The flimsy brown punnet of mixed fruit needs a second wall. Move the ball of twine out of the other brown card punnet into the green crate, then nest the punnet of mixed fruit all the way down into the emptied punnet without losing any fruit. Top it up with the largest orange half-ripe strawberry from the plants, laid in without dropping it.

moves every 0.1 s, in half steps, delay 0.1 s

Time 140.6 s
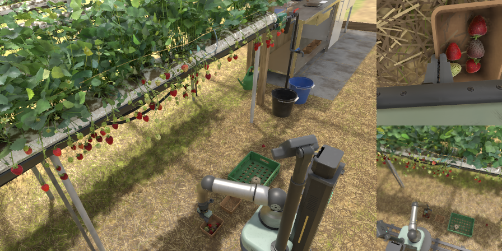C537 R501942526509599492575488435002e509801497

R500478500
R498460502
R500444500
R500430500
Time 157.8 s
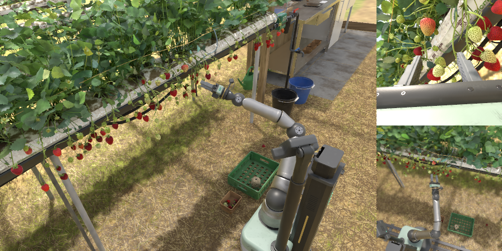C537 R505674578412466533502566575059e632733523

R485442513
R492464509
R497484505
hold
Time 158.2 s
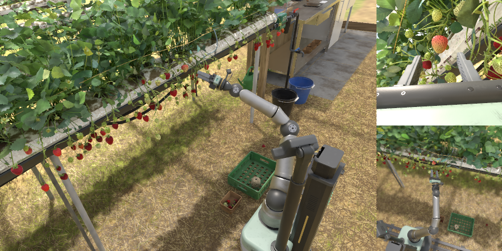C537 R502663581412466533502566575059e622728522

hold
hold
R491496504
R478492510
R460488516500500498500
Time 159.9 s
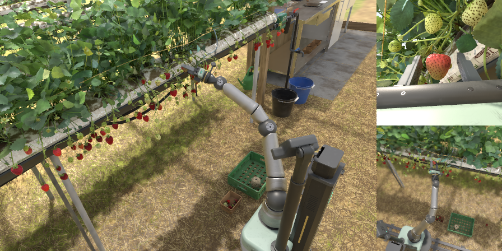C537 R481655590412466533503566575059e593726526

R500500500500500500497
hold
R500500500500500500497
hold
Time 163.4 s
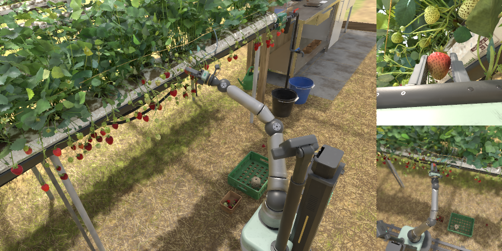C537 R486658587412466533503566575036e602726525

R544518483
R560524477
R566532475
R563544472
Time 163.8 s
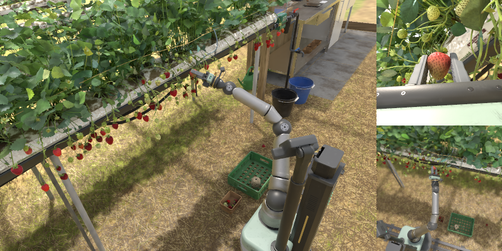C537 R495662583412466534503566575036e615726523

R553564472
R542584476
R533596476
R529600477
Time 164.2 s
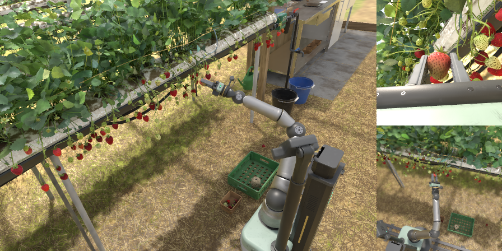C537 R507676578412466534503566575036e633732521

R525602479501498496500
R524604480502496492500
R524606484502496490500
R521608488504494489500
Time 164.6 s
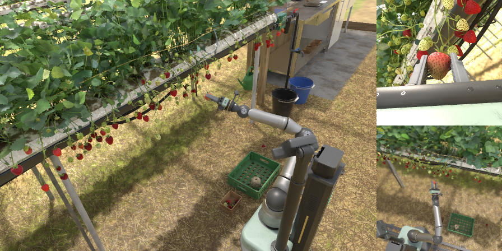C537 R513698573411468532504566575036e647744523

R518608489506492483500
R520608492506490479500
R520610494509488475500
R518612500510488473500
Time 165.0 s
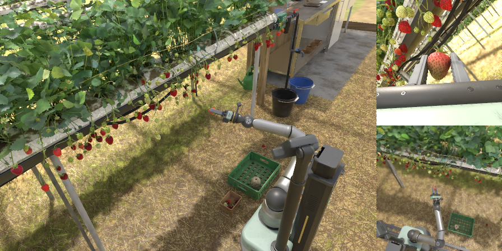C537 R518722570406478526507562578036e656758524

R518612500510486471500
R518612500510486471500e517560506
R518612500510486471500e516554503
R518614500510486469500e512542500
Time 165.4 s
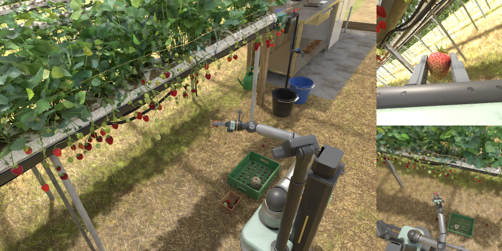C537 R522747570401496516511554584036e661772526

R520612500510486469500e511534498
R520612500510486469500e509528498
R520612500510486469500e504518499
R522612500510488469500e504518499
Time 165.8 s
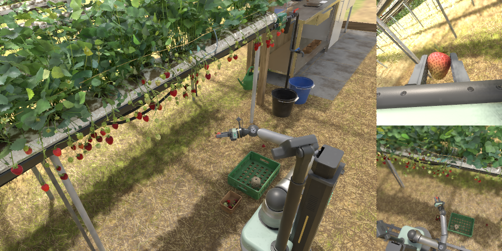C537 R527773570402517506513544589036e663781526

R522612502510488471500e502514500
R522612502508486471500e497506504
R522612500510486469500e495500505
R524612501510488469500e495498505
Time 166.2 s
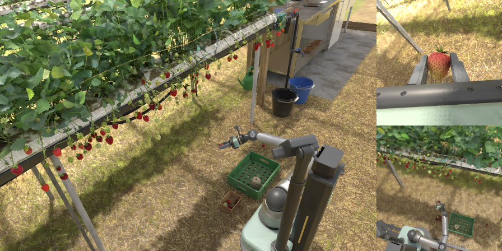C537 R532798570408538498512534593036e664785526

R524612501510488469500
R524612501510486469500
R524610503510486469500
R526610503510488469500e480492516
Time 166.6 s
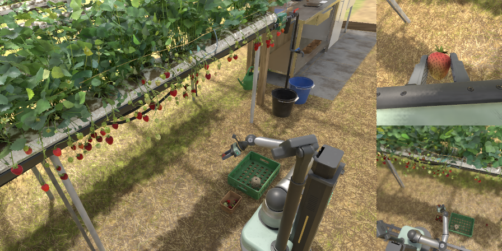C537 R537823570419559493509524597036e662784527

R526610503510488471500e480500518
R524610503510486471500e473496523
R526610503510486469500e468494526
R528610504510488469500e466494526
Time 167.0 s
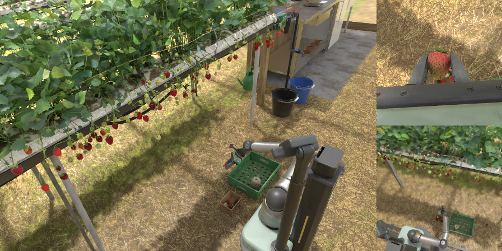C537 R543848571435575491503515599036e657784532

R526608503510488469500e459492528
R526608503512486470500e457500530
R528608504512486472500
R528608504510488471500
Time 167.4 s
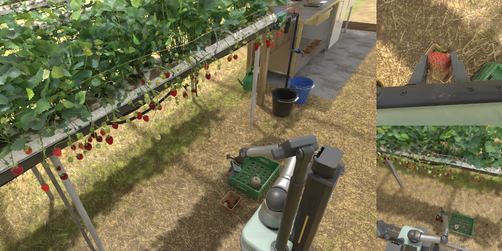C537 R549872572455589492495507600036e649784538

R524606505510490473500e447520532
R520606504509490477500e449530528
R516608501506492483500e452544525
R512604502505494487500
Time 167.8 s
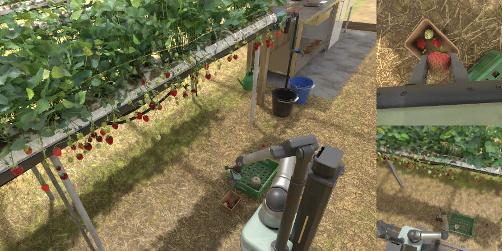C537 R554896572474596495487501599036e637788545

R508598502e469558512
R502588500e481564504
R500564498e483548503
R500538500e492528500
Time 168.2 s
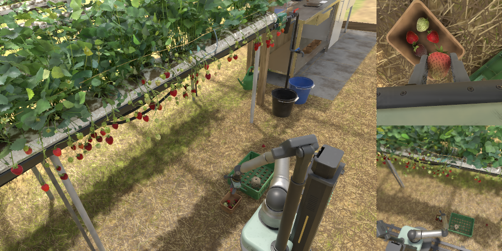C537 R556918573479598496484501599036e630802548

R500516500e498510500
R500504500e500502500
Re500498500
hold
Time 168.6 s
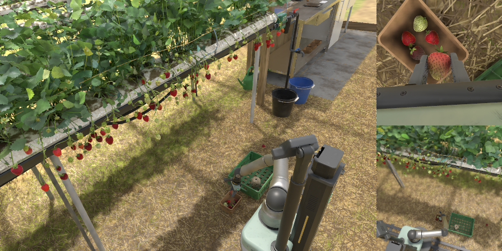C537 R556924573479598496484500599036e629805548

R500502500
R500510500
R500522500
R498538500
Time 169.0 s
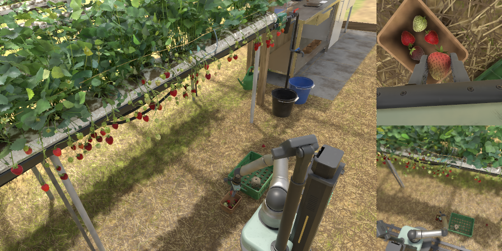C537 R556924573479598496484500599036e629806548

R496552501e484542499
R496556499e487548495
R498550500e487540495
R500538502e486528497
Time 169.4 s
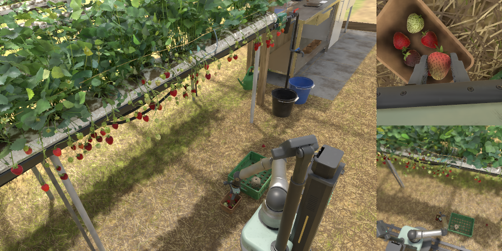C537 R555935573479598496484500599036e626814547

R500526500e490520498
R500516500e496512497
R500510500e496508499
Re498504500
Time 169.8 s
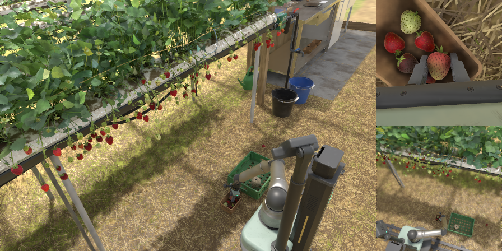C537 R555941573479598496484500599036e624819547

hold
hold
hold
R500500500
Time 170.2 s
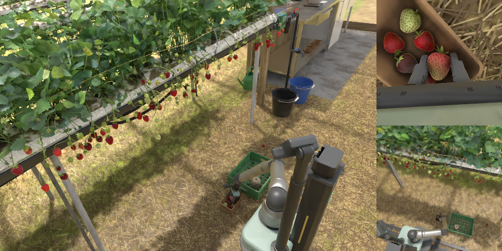C537 R555942573479598496484500599036e624819547

hold
hold
hold
R500500500500500500509
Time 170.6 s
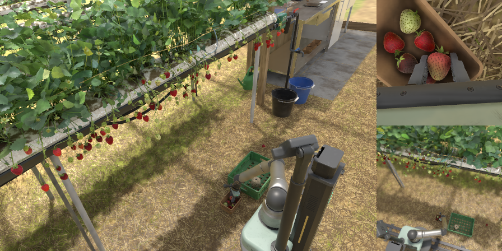C537 R555942573479598496484500599036e624819547

hold
hold
hold
hold
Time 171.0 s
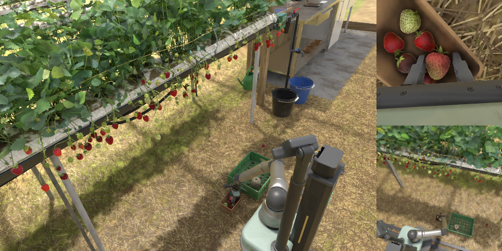C537 R555942573479598496484500599045e624819547

hold
R502490500
R504478503
R507464504500500498500
R512448502
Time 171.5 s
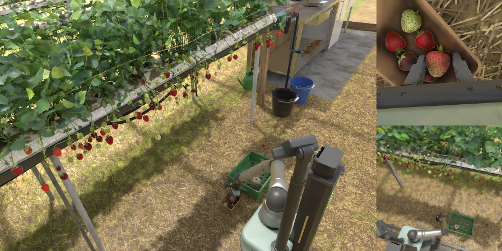C537 R555939573479598497484500599045e624817547

R514430501e531448500
R518416504500500500540e542440494
R520408504500500500540
R520406502498500500540
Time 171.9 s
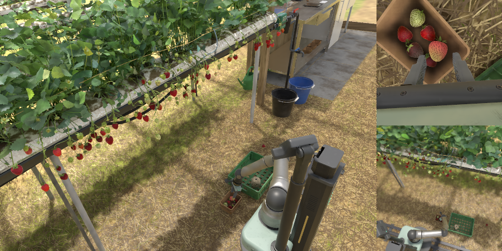C537 R558924574480598497484500599047e630806547

R518412502498500502512e535436489
R516424503e529446486
R512446502500500500500e516462491
R506466501e514482493
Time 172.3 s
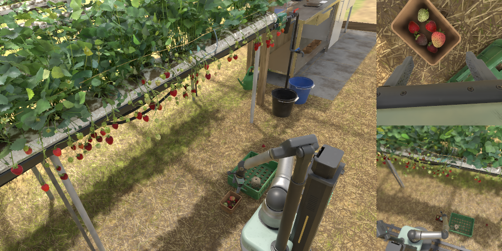C537 R563905574479598497485500599090e637790545

R502484500e505490497
Re502498498
hold
hold
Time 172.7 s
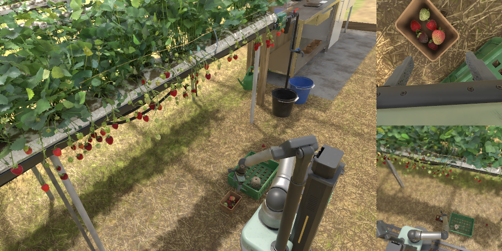C537 R563901574480598497484500599090e639788544

hold
hold
hold
hold
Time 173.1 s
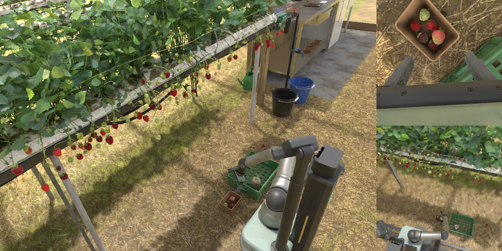C537 R563901574480598497485500599090e639788544

hold
hold
hold
hold
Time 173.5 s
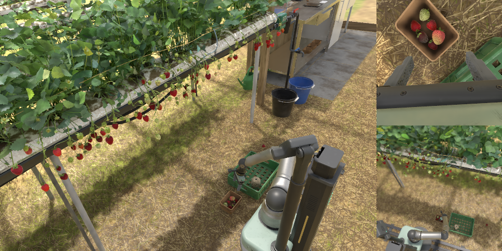C537 R563901574480598497485500599090e639788544

done
